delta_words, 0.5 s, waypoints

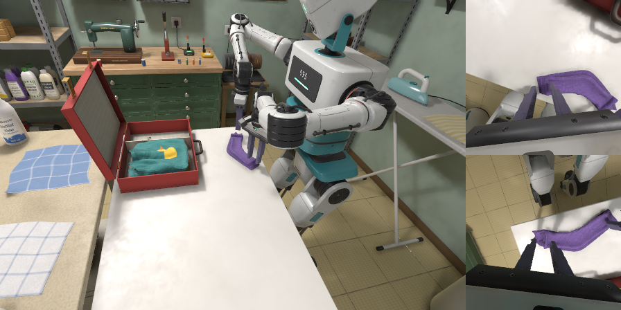R 71 608 974, 0 100 0, -16 0 -99, 37. L 133 634 770, 0 100 0, -69 0 72, 37. Base. Camera 681, 4 63 78, 100 -7 0

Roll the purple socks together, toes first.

R right 0 tipaway 0 L left 8 down 17 away 8 tipaway 0 B500500500
